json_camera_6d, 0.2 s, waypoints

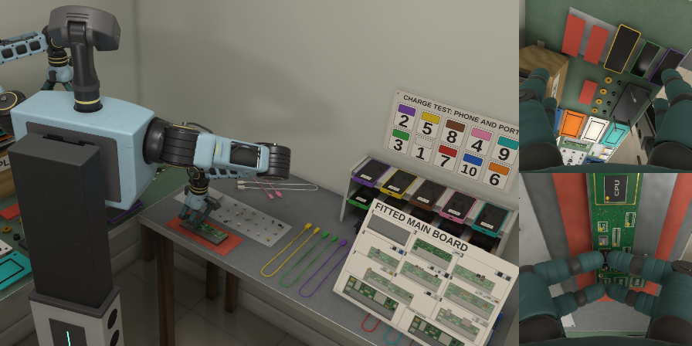R -215 163 1809, -14 81 57, -57 40 -71, 1, tips 19 -9 109, 19 9 109, -19 8 109, -19 -8 109. L -653 -237 1789, -7 84 53, 97 19 -18, 112, tips 19 66 131, 19 -66 131, -19 -66 131, -19 66 131. Base. Camera 1982, 7 -84 -53
{"right": {"position": [-0.215, 0.163, 1.809], "rotation": [0.806, 0.430, -0.406, -0.575, 0.404, -0.712], "gripper": 0.001, "thumb": [0.019, -0.009, 0.109], "index": [0.019, 0.009, 0.109], "middle": [-0.019, 0.008, 0.109], "ring": [-0.019, -0.008, 0.109]}, "left": {"position": [-0.653, -0.237, 1.789], "rotation": [0.252, -0.501, 0.828, 0.965, 0.194, -0.176], "gripper": 0.112, "thumb": [0.019, 0.066, 0.131], "index": [0.019, -0.066, 0.131], "middle": [-0.019, -0.066, 0.131], "ring": [-0.019, 0.066, 0.131]}, "base": [0.000, 0.000, 0.000]}

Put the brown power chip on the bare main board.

{"right": {"position": [-0.215, 0.162, 1.809], "rotation": [0.806, 0.430, -0.406, -0.575, 0.404, -0.712], "gripper": 0.004, "thumb": [0.019, -0.010, 0.109], "index": [0.019, 0.010, 0.109], "middle": [-0.019, 0.009, 0.109], "ring": [-0.019, -0.009, 0.109]}, "left": {"position": [-0.653, -0.237, 1.789], "rotation": [0.252, -0.501, 0.828, 0.965, 0.194, -0.176], "gripper": 0.112, "thumb": [0.019, 0.066, 0.131], "index": [0.019, -0.066, 0.131], "middle": [-0.019, -0.066, 0.131], "ring": [-0.019, 0.066, 0.131]}, "base": [0.000, 0.000, 0.000]}
